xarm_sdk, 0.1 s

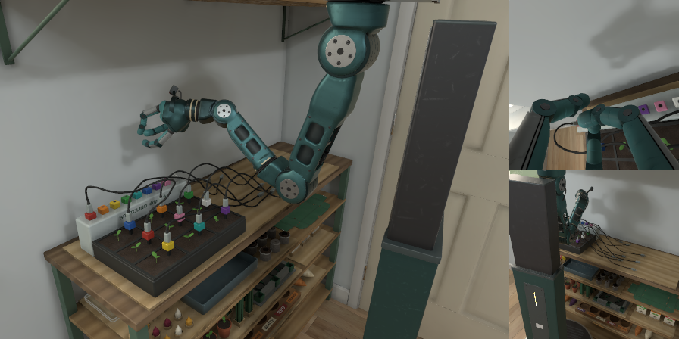R 608 55 1145, 79 21 -58, -48 -37 -79, 17, tips 0 -16 153, -11 -6 132, -19 11 152. Base. Camera -101 779 1476, 41 -82 -41, -89 -46 3
arm.set_servo_cartesian([607.7, 55.3, 1144.5, -126.0, -11.1, -67.2])
arm.set_gripper_position(97)
arm.move_thumb(0.0, -15.6, 152.6)
arm.move_index(-11.0, -6.4, 132.3)
arm.move_middle(-18.9, 10.9, 152.2)
base.move(0.0, 0.0, 0.0)

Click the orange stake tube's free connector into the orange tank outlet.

arm.set_servo_cartesian([604.1, 2.7, 1141.5, -127.8, -19.4, -72.3])
arm.set_gripper_position(95)
arm.move_thumb(0.0, -15.5, 152.6)
arm.move_index(-10.8, -6.4, 132.5)
arm.move_middle(-18.7, 11.1, 152.2)
base.move(-0.2, 0.0, 0.0)
